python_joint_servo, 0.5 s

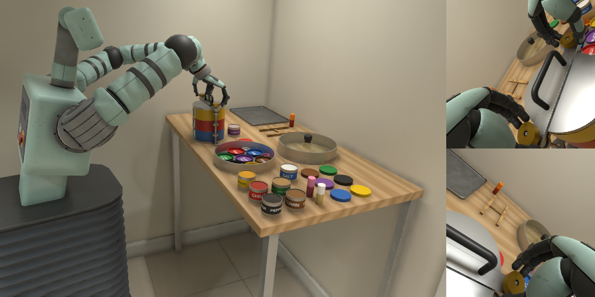R joints 137 28 -106 73 122 -94 124, 614 15 170, -1 0 -100, 90 -44 -1, 30, tips 12 18 104, 21 61 105, 5 62 105. L joints 107 66 -73 86 117 -72 29, 641 170 171, 0 0 -100, -81 59 0, 31, tips 13 -18 105, 20 -61 105, 5 -62 105. Torso joints 149. Base. Camera -41 -1049 503, 50 77 -38, 84 -54 3
right.servo_j([2.393, 0.488, -1.845, 1.271, 2.125, -1.639, 2.168])
right.gripper.move(0.030)
right.move_thumb(0.012, 0.018, 0.104)
right.move_index(0.021, 0.061, 0.105)
right.move_middle(0.005, 0.062, 0.105)
left.servo_j([1.869, 1.157, -1.279, 1.493, 2.046, -1.252, 0.509])
left.gripper.move(0.031)
left.move_thumb(0.013, -0.018, 0.105)
left.move_index(0.020, -0.061, 0.105)
left.move_middle(0.005, -0.062, 0.105)
torso.move(0.149)
base.move(0.000, 0.000, 0.000)

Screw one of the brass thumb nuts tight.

right.servo_j([2.121, 0.761, -1.491, 1.462, 1.866, -1.234, 1.118])
right.gripper.move(0.034)
right.move_thumb(0.012, 0.016, 0.104)
right.move_index(0.021, 0.062, 0.105)
right.move_middle(0.005, 0.063, 0.105)
left.servo_j([2.148, 1.049, -1.628, 1.588, 1.827, -1.557, 1.810])
left.gripper.move(0.034)
left.move_thumb(0.013, -0.016, 0.105)
left.move_index(0.020, -0.062, 0.106)
torso.move(0.150)
